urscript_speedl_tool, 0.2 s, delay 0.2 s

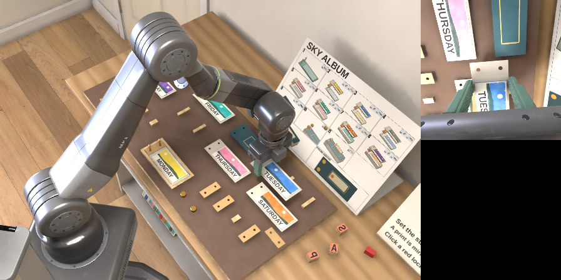R 156 1128 760, 0 100 0, 81 0 59, 57. Base. Camera 1208, 0 80 60, 100 0 0

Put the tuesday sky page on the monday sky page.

speedl(in_tool([0.175, -0.152, -0.005, 0.00, 0.00, 0.00]), a=5)
rq_move(136)
set_base([0.000, 0.000, 0.00])
